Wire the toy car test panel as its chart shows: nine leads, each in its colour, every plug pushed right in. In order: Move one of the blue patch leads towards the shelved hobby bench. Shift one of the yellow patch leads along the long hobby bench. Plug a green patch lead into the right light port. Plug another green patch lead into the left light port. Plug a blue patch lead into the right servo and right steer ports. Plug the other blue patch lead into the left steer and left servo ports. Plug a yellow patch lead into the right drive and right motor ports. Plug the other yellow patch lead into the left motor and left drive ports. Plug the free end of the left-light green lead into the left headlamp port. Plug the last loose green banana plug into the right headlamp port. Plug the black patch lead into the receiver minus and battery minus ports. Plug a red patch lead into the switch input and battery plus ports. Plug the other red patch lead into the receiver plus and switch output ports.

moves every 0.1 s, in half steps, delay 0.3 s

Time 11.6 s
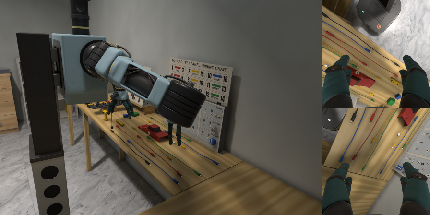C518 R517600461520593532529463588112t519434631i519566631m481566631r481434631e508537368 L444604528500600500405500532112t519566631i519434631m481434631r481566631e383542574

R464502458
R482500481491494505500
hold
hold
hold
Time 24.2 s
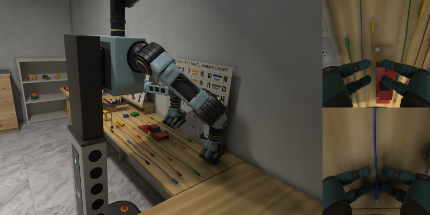C518 R566651489498600503580500559018t519483609i519517609m481517608r481483608e540560426 L520627534500600500418500442019t519517609i519483609m481483609r481517609e454568573

hold
Rr500499502
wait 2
Rt500505500i500495500m500495501r500504501
hold
Rt500505500m500495500r500505500
Rt500505500i500495500m500495500r500505500
Rt500505500i500495500m500496500
Rt500505500m500501501r500499501
Rt500505500i500495500
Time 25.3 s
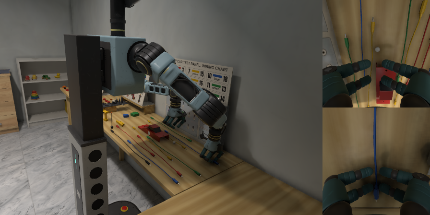C518 R566651489498600503580500559009t519488609i519513609m481512608r481487608e540560426 L520627534500600500418500442019t519517609i519483609m481483609r481517609e454568573

Rt500505500i500495500
Rt500505500i500495500
Rt500505500i500495500
Rt500502499i500498499m500499500r500501500
Rt500503497i500495496m500496498r500504498
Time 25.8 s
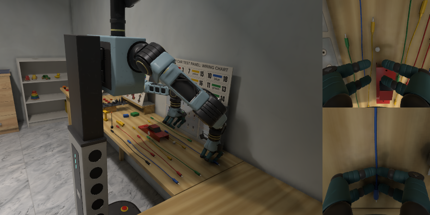C518 R566651489498600503580500559000t519494610i519508609m481511608r481488608e540560426 L520627534500600500418500442019t519517609i519483609m481483609r481517609e454568573

Rm500495498r500505498
hold
hold
hold
hold
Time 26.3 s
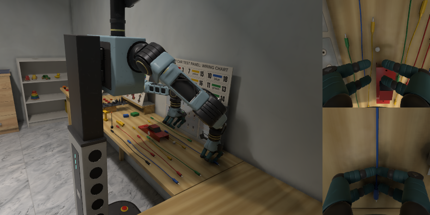C518 R566651489498600503580500559000t519495610i519508610m481511608r481489608e540560426 L520627534500600500418500442019t519517609i519483609m481483609r481517609e454568573

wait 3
R500484500 L511506513498498499500
R502464501498498499500m500498499r500502499 L527514524498496499500
R513444502494498495500i500496498 L545528540497492498500
R528434498487496491500t500503498 L553540549495490496500
R548436485482496487500 L549552545496490495500
R564444470482496487500e520470503 L536558536
